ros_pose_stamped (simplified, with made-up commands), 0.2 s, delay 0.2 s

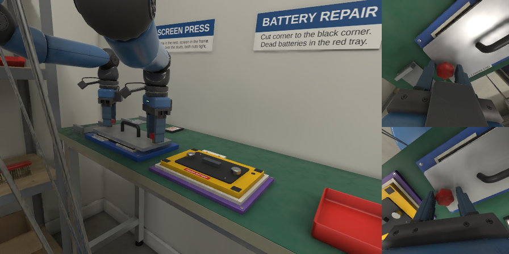R 372 9 55, 0 0 -100, 32 95 0, 46. L 372 260 55, 0 1 -100, -73 -68 0, 46. Base. Camera -55 -454 244, 77 59 -24, 62 -78 6
right_pose: {position: {x: 0.3720, y: 0.0090, z: 0.0553}, orientation: {x: 0.160, y: 0.987, z: 0.001, w: 0.002}}
right_gripper: {position: 0.0464}
left_pose: {position: {x: 0.3715, y: 0.2599, z: 0.0546}, orientation: {x: -0.917, y: 0.398, z: 0.001, w: 0.003}}
left_gripper: {position: 0.0464}
base: {forward: 0.0000, left: 0.0000, turn_left: 0.000}

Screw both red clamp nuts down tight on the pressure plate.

right_pose: {position: {x: 0.3721, y: 0.0088, z: 0.0547}, orientation: {x: -0.247, y: 0.969, z: 0.001, w: 0.001}}
left_pose: {position: {x: 0.3715, y: 0.2601, z: 0.0546}, orientation: {x: -1.000, y: -0.002, z: -0.001, w: 0.001}}
base: {forward: 0.0000, left: 0.0001, turn_left: 0.000}
